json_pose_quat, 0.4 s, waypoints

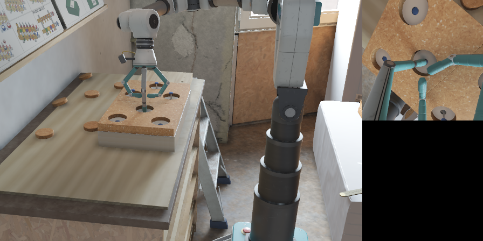R 470 38 85, -3 28 -96, 14 -95 -28, 10, tips 0 3 197, 13 8 146, -14 7 146. Base. Camera 170 1370 690, 12 -90 -43, -99 -14 1
{"arm": {"position": [0.470, 0.038, 0.085], "rotation": [0.143, -0.987, -0.072, 0.007], "gripper": 0.010, "thumb": [0.000, 0.003, 0.197], "index": [0.013, 0.008, 0.146], "middle": [-0.014, 0.007, 0.146]}, "base": [0.000, 0.000, 0.000]}

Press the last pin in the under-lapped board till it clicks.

{"arm": {"position": [0.471, 0.033, 0.093], "rotation": [0.135, -0.988, -0.073, 0.010], "gripper": 0.008, "thumb": [0.000, -0.002, 0.202], "index": [0.014, 0.008, 0.146], "middle": [-0.014, 0.008, 0.146]}}
